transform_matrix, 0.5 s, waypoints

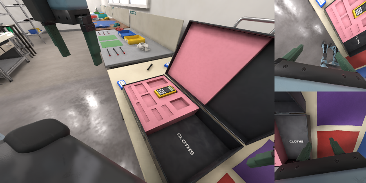R 350 -244 137, 0 -1 -100, -47 -88 1, 61. L 366 276 320, 0 0 -100, 0 -100 0, 110. Base. Head 25 44. Camera 211 35 423, 65 30 -70, 42 -91 0
right matrix: 0.881 -0.472 -0.005 0.350 -0.472 -0.881 -0.006 -0.244 -0.001 0.008 -1.000 0.137; gripper: 0.061
left matrix: 1.000 0.000 0.000 0.366 0.000 -1.000 0.000 0.276 0.000 0.000 -1.000 0.320; gripper: 0.110
base: 0.000 0.000 0.000
head: 0.434 0.777

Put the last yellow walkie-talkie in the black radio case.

right matrix: 0.935 -0.355 0.019 0.354 -0.354 -0.935 -0.031 -0.292 0.028 0.022 -0.999 0.143; gripper: 0.050
left matrix: 1.000 0.000 0.000 0.366 0.000 -1.000 0.000 0.276 0.000 0.000 -1.000 0.321
